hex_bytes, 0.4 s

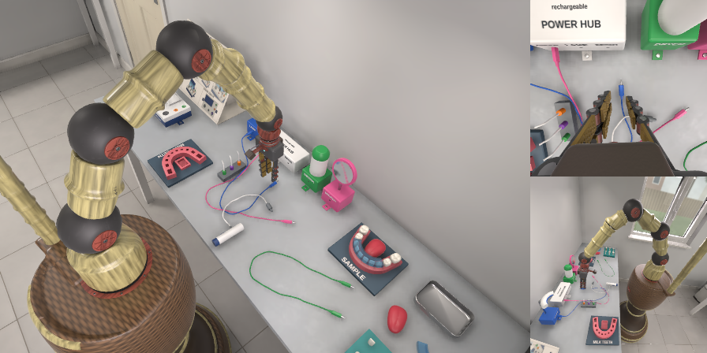R 35 994 845, 4 100 5, 66 1 -76, 30. Base. Camera 1066, 1 77 64, 100 -2 0

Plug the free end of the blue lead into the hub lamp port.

7EC83C80A800800800C59800800800
